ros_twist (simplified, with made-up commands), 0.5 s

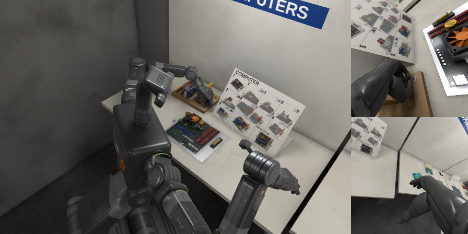R 340 -443 334, 0 0 -100, 100 0 0, 96, tips 15 -12 123, 21 106 124, 4 106 125, -13 107 122, -28 104 102. L 495 308 24, 1 0 -100, -66 75 0, 0, tips 18 -38 106, 19 -56 108, 6 -43 74, -10 -40 66, -22 -39 60. Base. Camera -128 -767 1110, 27 67 -69, 93 -37 1

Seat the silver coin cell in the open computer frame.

right_twist: {linear: {x: 0.000, y: 0.000, z: 0.000}, angular: {x: 0.00, y: 0.00, z: 0.00}}
right_gripper: {position: 0.096}
right_thumb: {thumb_x: 0.000, thumb_y: 0.000, thumb_z: 0.000}
right_index: {index_x: 0.000, index_y: 0.000, index_z: 0.000}
right_middle: {middle_x: 0.000, middle_y: 0.000, middle_z: 0.000}
right_ring: {ring_x: 0.000, ring_y: 0.000, ring_z: 0.000}
right_little: {little_x: 0.000, little_y: 0.000, little_z: 0.000}
left_twist: {linear: {x: -0.007, y: -0.007, z: -0.005}, angular: {x: 0.00, y: 0.00, z: 0.00}}
left_gripper: {position: 0.000}
left_thumb: {thumb_x: 0.000, thumb_y: 0.000, thumb_z: 0.000}
left_index: {index_x: 0.000, index_y: 0.000, index_z: 0.000}
left_middle: {middle_x: 0.000, middle_y: 0.000, middle_z: 0.000}
left_ring: {ring_x: 0.000, ring_y: 0.000, ring_z: 0.000}
left_little: {little_x: 0.000, little_y: 0.000, little_z: 0.000}
cmd_vel: {linear: {x: 0.000, y: 0.000}, angular: {z: 0.000}}
